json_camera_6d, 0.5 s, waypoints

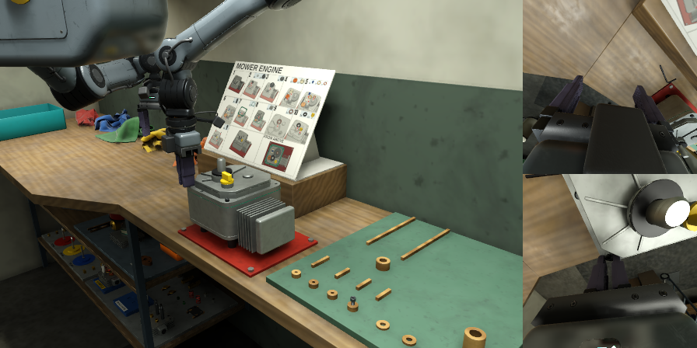R -177 14 1080, 3 94 34, 53 27 -80, 13. L -291 -121 1325, 4 94 34, 94 8 -34, 94. Base. Camera 521, -4 -94 -34
{"right": {"position": [-0.177, 0.014, 1.080], "rotation": [0.849, -0.205, 0.486, 0.527, 0.274, -0.805], "gripper": 0.013}, "left": {"position": [-0.291, -0.121, 1.325], "rotation": [0.345, -0.333, 0.878, 0.938, 0.084, -0.337], "gripper": 0.094}, "base": [0.000, 0.000, 0.000]}

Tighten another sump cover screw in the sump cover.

{"right": {"position": [-0.178, 0.011, 1.088], "rotation": [0.957, 0.068, -0.281, -0.287, 0.339, -0.896], "gripper": 0.007}, "left": {"position": [-0.291, -0.121, 1.325], "rotation": [0.345, -0.333, 0.878, 0.938, 0.084, -0.337], "gripper": 0.094}, "base": [0.000, 0.000, 0.000]}
